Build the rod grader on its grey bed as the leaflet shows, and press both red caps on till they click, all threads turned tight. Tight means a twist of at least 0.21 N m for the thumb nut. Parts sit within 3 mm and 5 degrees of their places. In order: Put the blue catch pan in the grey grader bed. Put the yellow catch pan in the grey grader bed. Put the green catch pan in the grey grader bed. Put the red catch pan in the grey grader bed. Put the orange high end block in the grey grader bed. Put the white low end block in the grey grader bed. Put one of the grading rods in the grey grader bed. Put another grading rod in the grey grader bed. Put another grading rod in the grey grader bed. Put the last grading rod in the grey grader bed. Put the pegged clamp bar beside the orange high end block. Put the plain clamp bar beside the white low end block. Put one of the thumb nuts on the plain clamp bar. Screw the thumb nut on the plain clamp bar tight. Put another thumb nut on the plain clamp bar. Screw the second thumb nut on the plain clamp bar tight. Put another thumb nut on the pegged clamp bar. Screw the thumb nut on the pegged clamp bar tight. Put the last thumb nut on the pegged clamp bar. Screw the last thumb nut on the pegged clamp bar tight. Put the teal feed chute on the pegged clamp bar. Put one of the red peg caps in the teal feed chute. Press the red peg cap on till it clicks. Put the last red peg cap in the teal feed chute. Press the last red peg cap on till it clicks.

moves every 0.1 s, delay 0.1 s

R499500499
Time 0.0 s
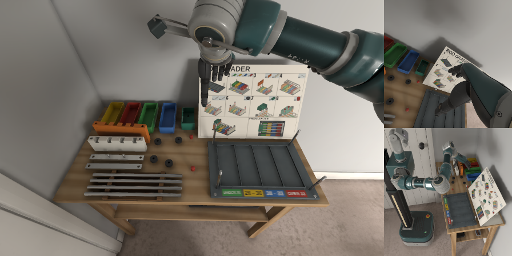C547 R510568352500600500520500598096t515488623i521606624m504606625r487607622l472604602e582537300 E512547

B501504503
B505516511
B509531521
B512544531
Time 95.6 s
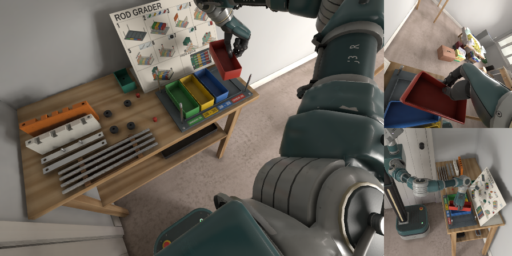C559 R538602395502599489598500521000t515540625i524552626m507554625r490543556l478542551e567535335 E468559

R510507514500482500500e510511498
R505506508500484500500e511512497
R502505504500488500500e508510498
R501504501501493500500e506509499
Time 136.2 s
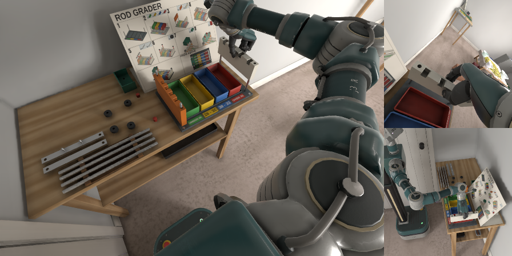C559 R544609406504600503586495551016t514533623i522564625m507564624r490543556l478542551e579557332 E468559

R501501496
hold
R498498499
R497497502
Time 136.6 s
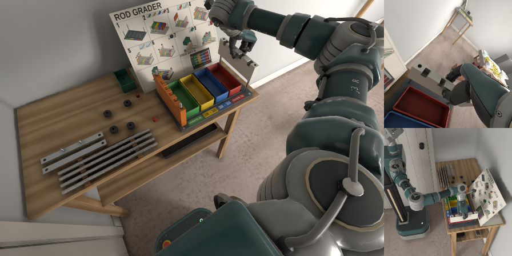C559 R544609405504600502586496551016t515533623i522564625m507564624r490543556l478542551e579557331 E468559

Rt503527489i499485495m499486494
hold
R498498497
R498498496
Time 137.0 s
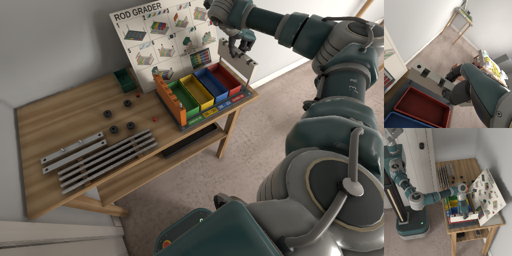C559 R544609406504600502586495551016t515533623i523564625m507564624r490543556l478542551e578557331 E468559

R498498496
R499498497
R501498498
R503499500500500501500
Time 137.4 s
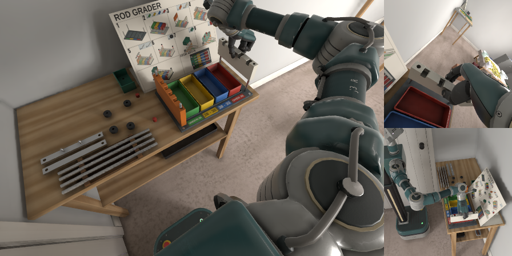C559 R543609405504600503586495551016t515533624i524564625m507564624r490543556l478542551e579557331 E468559

hold
hold
R499498498
R498499497
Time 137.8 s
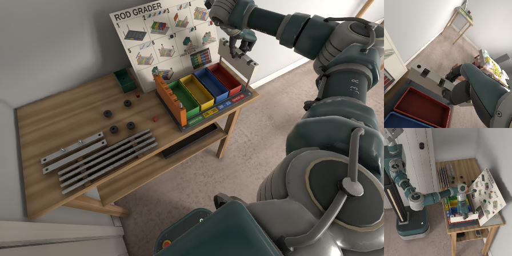C559 R544609406503600502586496551016t515532624i524563625m507564624r490543556l478542551e579557331 E468559

R498500498
R499501498
hold
Rt504527489
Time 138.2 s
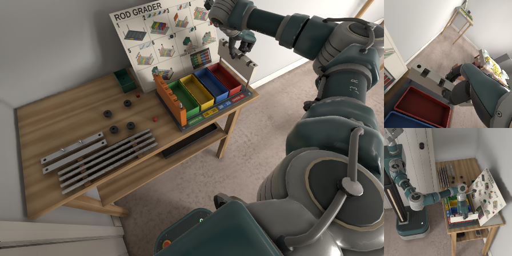C559 R544610405503600502586496551016t515532624i524563625m507564624r490543556l478542551e579558331 E468559

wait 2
R499503499
R499509499
R499518498
R499524498
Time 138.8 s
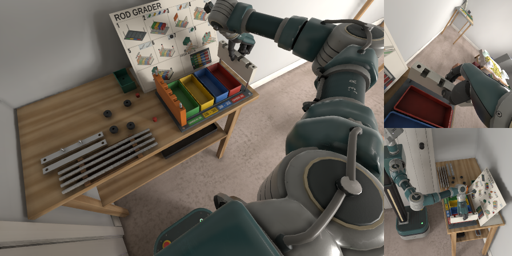C559 R544613406503600503586496551016t515532624i524563625m507564624r490543556l478542551e579558331 E468559

R499527499
R499526498e496506502
R499520498e496504502
R499513499e497502502
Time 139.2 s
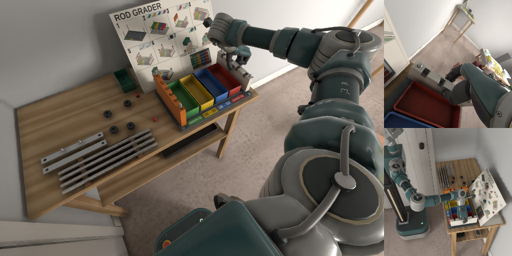C559 R544627406503600502586496551016t515533624i524564625m507564624r490543556l478542551e577562332 E468559

hold
R499500498
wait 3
R499501499t502513496i499492498m499493497
Rt500499500i500499500m500499500
Ri500501500m500501500
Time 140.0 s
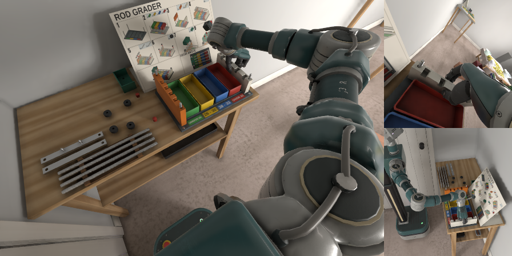C559 R544627406503600503586496551017t515532624i524564625m507564624r490543556l478542551e577561332 E468559

Rt500499500i500502500m500501500
R499501498t500499500i500502500m500502500
Rt500498500i500502500m500502500
Rt500492500i500506500m500507500r500498504l500498503
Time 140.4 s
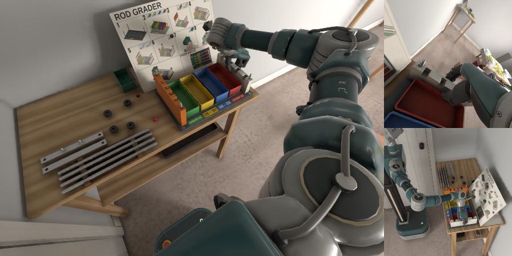C559 R544627406503600503586496551022t515530624i524567625m507567625r490543556l478542551e577561332 E468559

Ri500507499m500507500l500499503
Ri500504500m500504500r500498507l500499503
Ri500500501m500499500r500500504l501498504
Ri500498500r500500504
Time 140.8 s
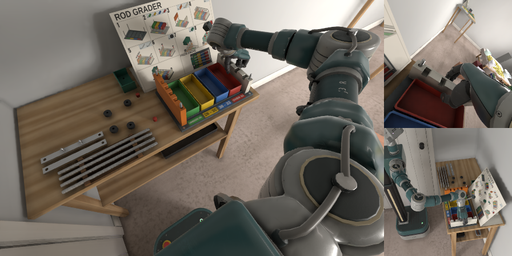C559 R544628406503600503586496551035t515523624i524573625m507573625r490541562l478540555e577561332 E468559

Rt500499501r500500502l501499503
Rr500500502
Rr500500502l500500502
hold
R500496499r500499501l500500502
R500492499r500499501
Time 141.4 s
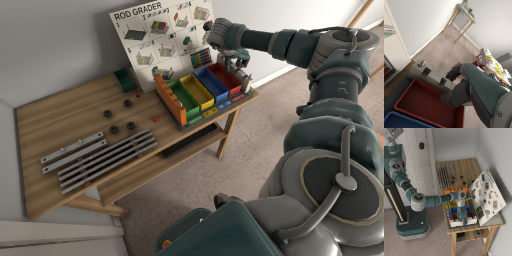C559 R544628406503600503586496551034t514522625i524571625m507571625r490541565l478539558e577561332 E468559

R500485498
R501479498
R506475497
R513472495
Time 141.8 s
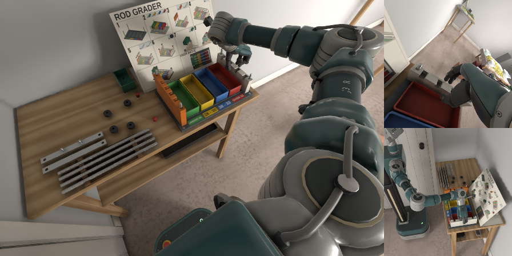C559 R544622406503600503586496551034t515522625i524571625m507571625r490540566l478539560e578560332 E468559

R513472495
R506475497
R495484500
R486498502
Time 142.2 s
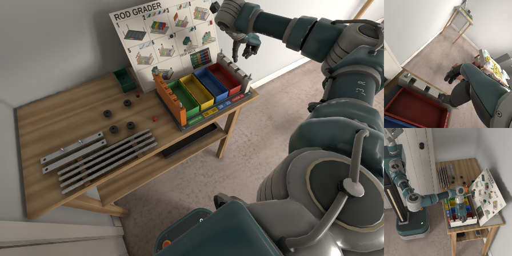C559 R548610405503600503586496551034t515522625i524571625m507571625r490540566l478539560e582557329 E468559

R486508503
R492511501
R498508499
hold
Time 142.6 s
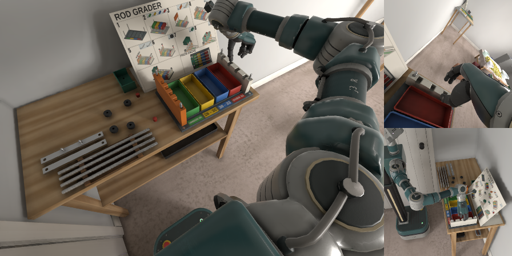C559 R544613406503600502586496551034t515522625i524571625m507571625r490540566l478539560e579558331 E468559

hold
hold
Ri500502501
Rt500492501i498511502m499492496
Rt500480501i496522502m498476477
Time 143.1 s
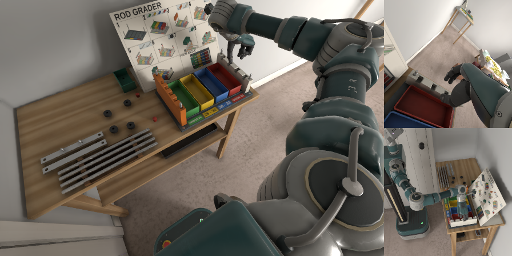C559 R544613406503600502586496551035t515522625i524572625m507571625r490540566l478539560e579558331 E468559

Rt500471499i493528499m499475462
Rt501473497i497522497m499484461
Ri498514497m501494472
Ri497506498m501498490
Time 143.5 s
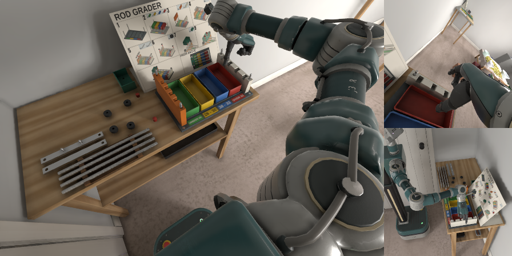C559 R544613406503600503586496551069t515490623i519603625m506544580r490540566l478539560e579558331 E468559

Rm501499494
Rm500500497
R499498497500499500500t500511501i499495501
R497496496500497500500t500516501i499489501
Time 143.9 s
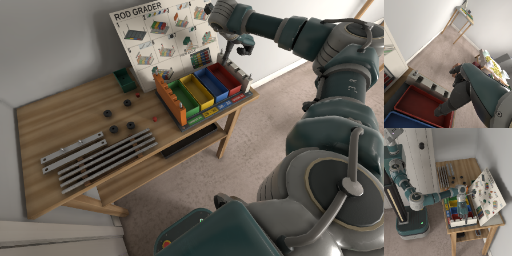C559 R544613405503600502586496552069t515490623i516604624m506543575r490540566l478539560e579558331 E468559

R492493492501495499500t500516498i500489501
R485491485501492499500t500512492i500487496
R476491477501489499500t501513483i500487488
R468491470501487499500i500486483
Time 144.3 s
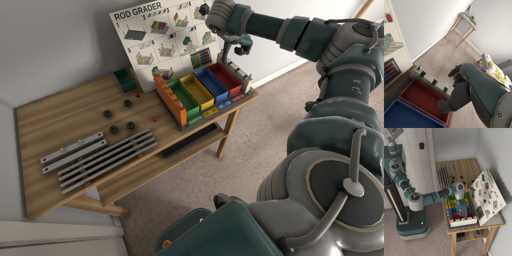C559 R537610400504600504579494561040t516510617i515586621m506543574r490540566l478539560e581557330 E468559

R463492466501485499500t500510490i501489487
R461493465501485499500t500511496i501490493
R461494464501485499500t501511499i502490499
R460495463501485499500t501510500i501489500e491497506
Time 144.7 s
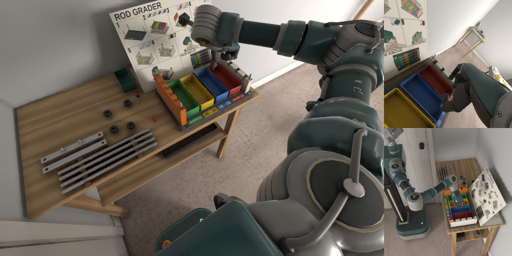C559 R521607386505600508563491577019t517523606i517572608m506543574r490540566l478539560e580557331 E468559

R461495463501486499500i501495500
R461495464501486499500t500504500i500495500
R461497464501486499500t499494499i500496499
R460498463501485499500t500500498i502490497m500500498r500500498l501500498
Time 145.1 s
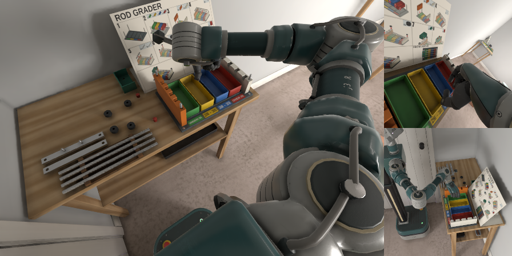C559 R506606372504599510547489587010t517530607i517565608m506543574r490540566l478539560e576557334 E468559

R460499463501485499500t501500500i500499500m500501500r500501500l501500500
R461500463501486500500t501503501m500500501r500500501e472500512
R461502463501486500500t500501501i499503501r500500501l500500501e468490513
R461504463501486500500t500502500i500502500
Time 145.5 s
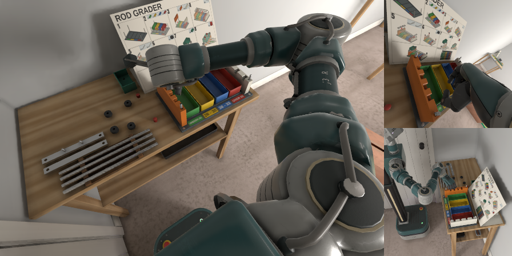C559 R489607357503599513527487595009t518529607i518563608m506544574r490540566l479539559e564558339 E468559

R462506463501486500500t500501500i500501500
R463508463501486500500
R463511464502485500500
R464514464502485500500
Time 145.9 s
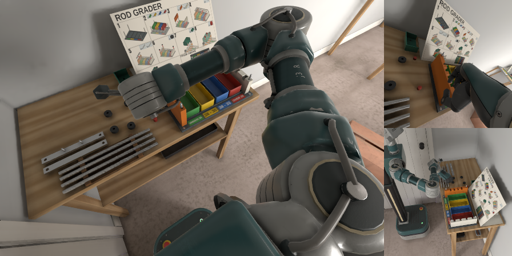C559 R473609341500599516506484599008t518530607i518564608m506543575r490540566l479539560e547557344 E468559

R465517464501486500500
R465518465501486500500
R466521465502486500500
R466522465502486501500
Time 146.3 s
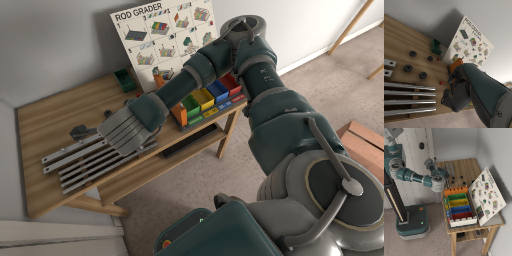C559 R457617326497598518485482597008t518530607i518564608m506543575r490540566l479539560e528562345 E468559

R467523465501486501500
R468524466501486501500e440459487
R469525468502486501500e435445482
R470522471502487500500e454484482
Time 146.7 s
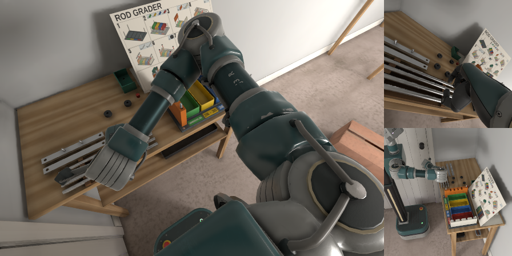C559 R442627312492598520465478591008t518530607i518564608m506543575r490540566l479539560e506560341 E468559

R476522474500488500500
R483518482500490501500e487519492
R490514488501493501500
R496511494
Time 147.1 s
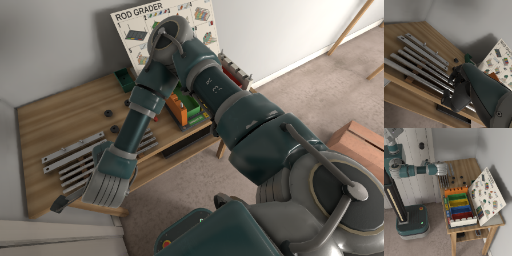C559 R433636302488597519451477584008t518530607i518564608m506543575r490540566l479539560e492559335 E468559

R499507497500498500500
hold
hold
hold
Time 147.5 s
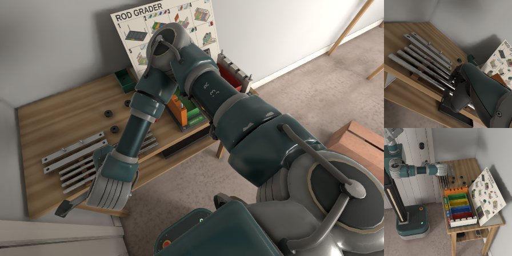C559 R433639301488597519448477583008t518530607i518564608m506543575r490540566l479539560e491561334 E468559

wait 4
R500501499
hold
hold
hold
R499502499
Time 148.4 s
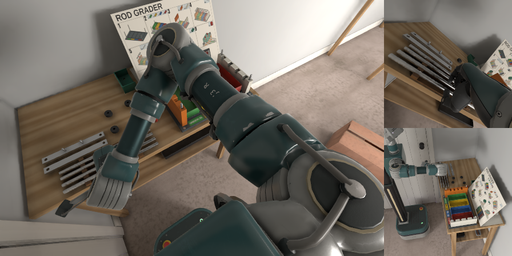C559 R433639302488597519449477583008t518530607i518564608m506543575r490540566l479539560e491561334 E468559

R498505499
R499510498
R499513498500500501500
R499511498
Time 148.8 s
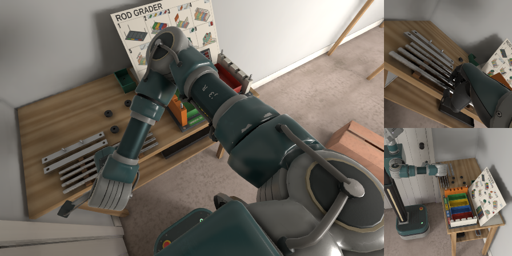C559 R432642301487597519449477583008t518530607i518563607m506543575r490540566l479539560e491563334 E468559

R500509499
R500509499
Rt500503500
Rt500505500i500498503
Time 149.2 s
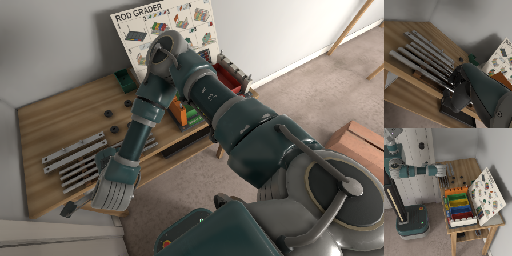C559 R431643302485597520449475583008t518530607i518563605m506543575r490540566l479539560e490564334 E468559

hold
Rt500501500
Rt500498499i500499503
Ri500498502
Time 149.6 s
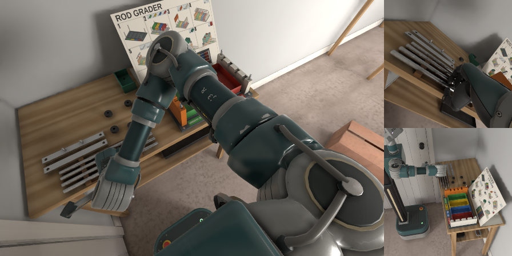C559 R431643302485597520449475583002t517534606i518560605m506543575r490540566l479539560e490565334 E468559

Ri500498503
Rt500498501
Ri500499503
Ri500498502
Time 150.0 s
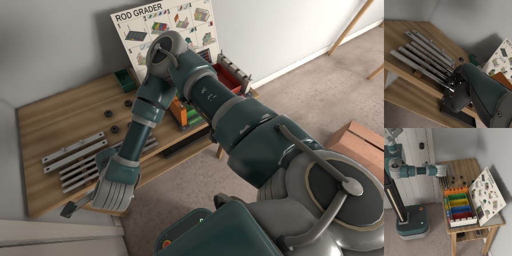C559 R431643302486597520449475583003t517532605i519557606m506543575r490540566l479539560e490564334 E468559

Ri500498502
Rt500500501i499501501
Rt501503500i500498498m500500497r500500498l500500498
R501505499500500499500t501506499i501496497r500500497
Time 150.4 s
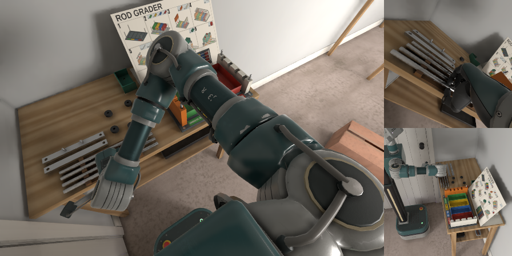C559 R431644302486597519449476583002t517533604i519557607m506543575r490540566l479539560e490564334 E468559

Ri501495498m500500497l501500497
Rt501505499i501493498m500500497r500500497
R500505500m500500497r500500497l501501497
Rt501506498m500500497
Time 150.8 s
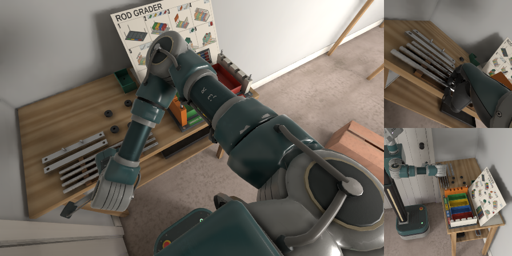C559 R431644302486597520449476582000t517535605i519557607m506543570r490540562l479539556e490565334 E468559

Rm500500497r500500497l500500498
Rt501506497i501495498m500500497l500500498
R501502500t501505497m500500497r500501497l500500498
R501498500t501504498i501496499m500500497l500501498
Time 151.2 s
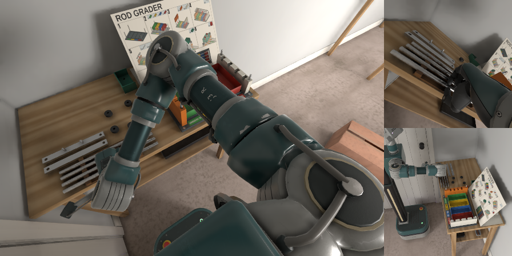C559 R431643302486597520449475582000t517535606i519557607m506543567r490540559l479540554e490564334 E468559

R501491500r500501498l500501498
R501483501i500497499m500501498r499501498
R504474505499499501500t500503498l500501499
R508468511m500501499r499501499
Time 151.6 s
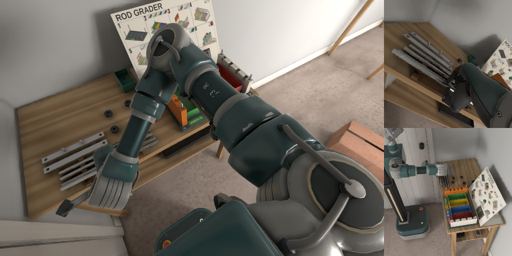C559 R433638302487597519449477583001t518535606i519557608m506544564r490541557l478541551e491561334 E468559

R513464520m500501499r500502499
R517463528
R520464534500499500500
R521465536
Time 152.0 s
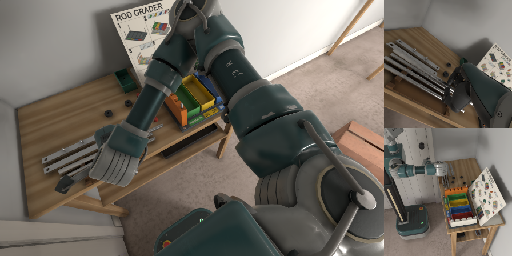C559 R440621315485597518448477582001t518535606i518557608m506545563r490543556l478542551e509545341 E468559

R523468538
R524472539500500501500
R526476540
R528480541500500501500
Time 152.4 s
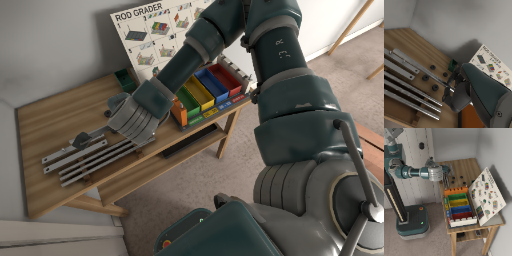C559 R450609332484597518448476582001t518535606i518557608m506545563r490543556l478542551e536535343 E468559

R530485543500499501500
R531490543499499501500m500500501r500500501
R532494543499499502500e563518484
R533497543500499502500
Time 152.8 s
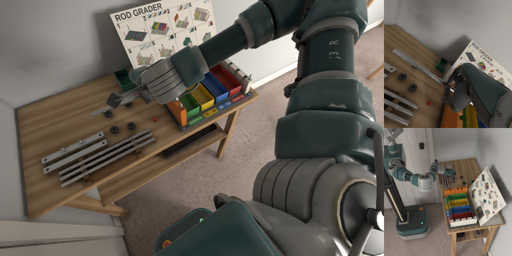C559 R464604351482597517447476581001t518535606i518557608m506545563r490543556l478542551e564537338 E468559

R534500543500499501500e549521480
R533501542500499501500e541520480
R534503542500499501500e535515480
R535504541500499501500
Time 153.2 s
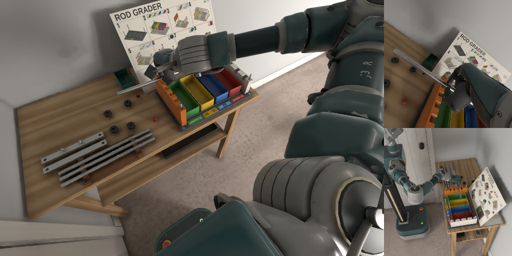C559 R476605368481597516446476581001t518535606i518557608m506545563r490543557l478542551e578543331 E468559

R534505541
R534506541500500501500
R532507539
R530508535500499501500
